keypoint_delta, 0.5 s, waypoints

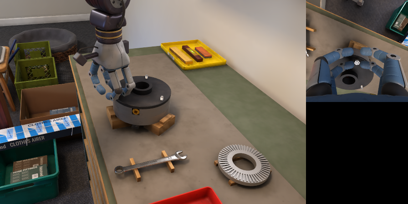R -91 377 585, 0 100 0, -69 0 73, 14, tips 18 -15 130, 18 15 131, -18 15 130, -18 -15 131. Base. Camera 483, 2 56 83, 100 -4 0

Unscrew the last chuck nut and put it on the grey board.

R497500519466499496532500502t500503500i500497500m500497500r500503500 B500500500
